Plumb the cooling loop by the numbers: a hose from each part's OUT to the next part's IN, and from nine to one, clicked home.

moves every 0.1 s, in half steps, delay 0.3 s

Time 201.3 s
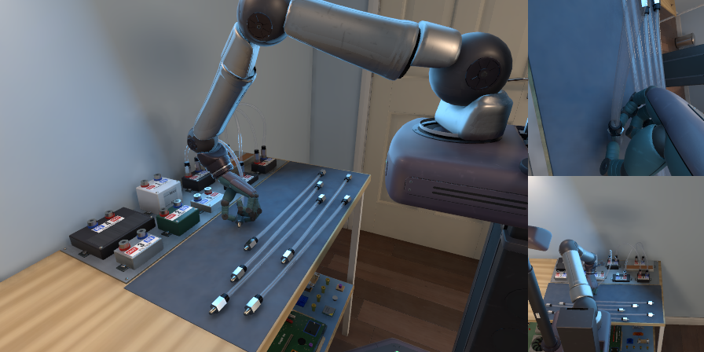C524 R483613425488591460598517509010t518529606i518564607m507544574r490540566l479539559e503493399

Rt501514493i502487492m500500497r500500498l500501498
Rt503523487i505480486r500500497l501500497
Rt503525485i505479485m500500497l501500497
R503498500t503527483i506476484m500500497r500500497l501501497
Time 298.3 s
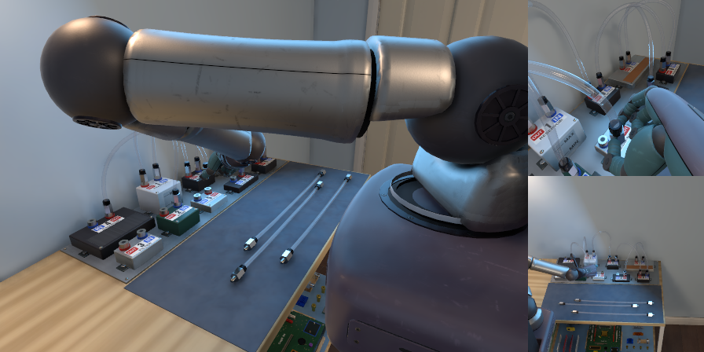C524 R460584440432571520524495597005t517533606i518561609m506545563r489542556l478542551e463509327

R494520508499502501500
hold
hold
R503500500
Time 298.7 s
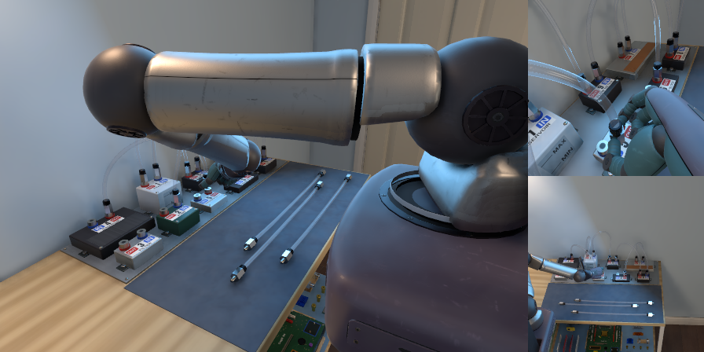C524 R457595448430569519526500597005t517533606i518561609m506545563r490543556l478542551e464515340

R500500500
R489504503503500497500
R474508505503500494500
R466510508504500493500
R464512509504500493500
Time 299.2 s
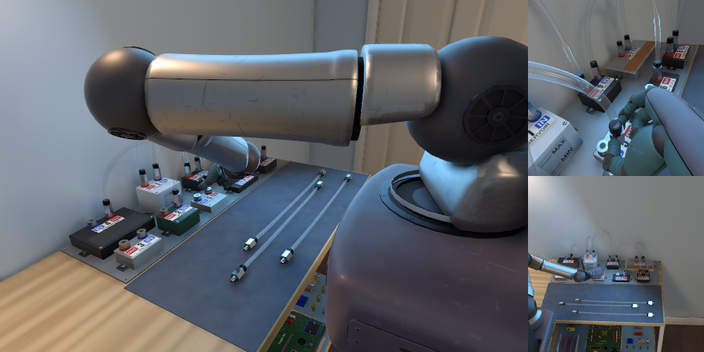C524 R457595448430569519527500596005t517533606i518561609m506545563r490543556l478542551e464515340

R473512506503500494500
R484510504
R493506501501500499500
hold
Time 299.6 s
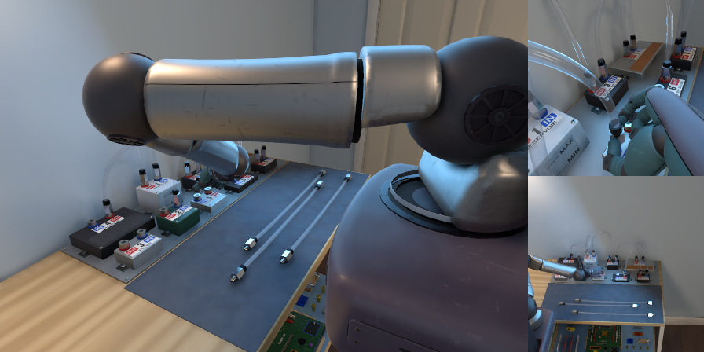C524 R451598450433572521526497596005t517533606i518561609m506545563r490543556l478542551e464517339

hold
hold
R501500499
R501504499
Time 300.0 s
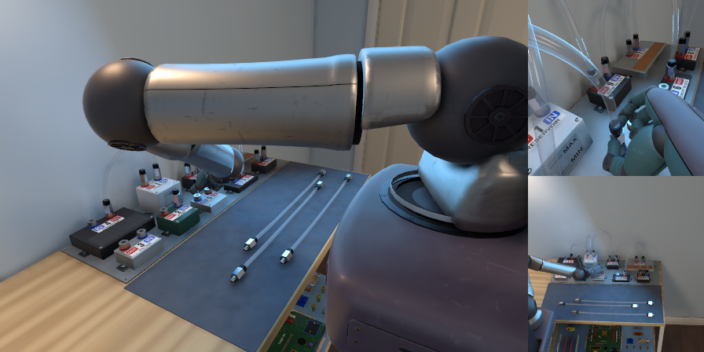C524 R450599450434572521526496596005t517533606i518561609m506545563r490543556l478542551e464518339

R503510497
R503514500e500518497
R503512500e500516497
Re500512497
hold
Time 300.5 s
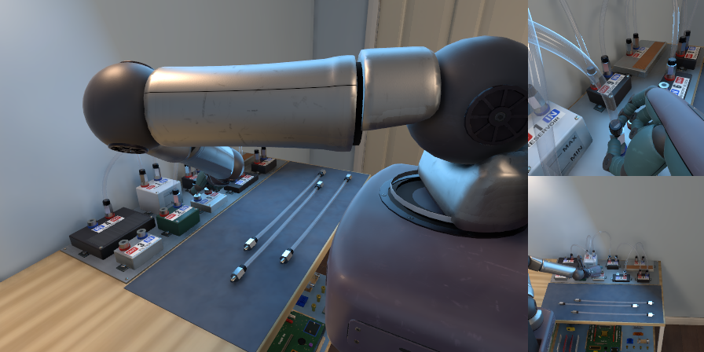C524 R450600450434572521526496596005t517533606i518561609m506545563r490543556l478542551e464519338

hold
hold
hold
hold
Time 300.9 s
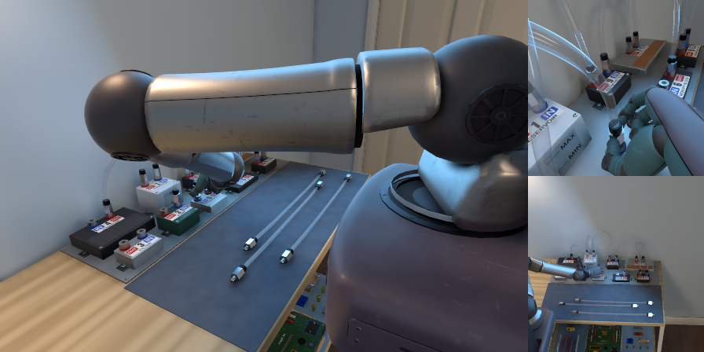C524 R450601450434572521526496596005t519532607i518561608m506545563r490543556l478542551e464521338

hold
R500506500
R500512500
R500516500
R500518500
hold
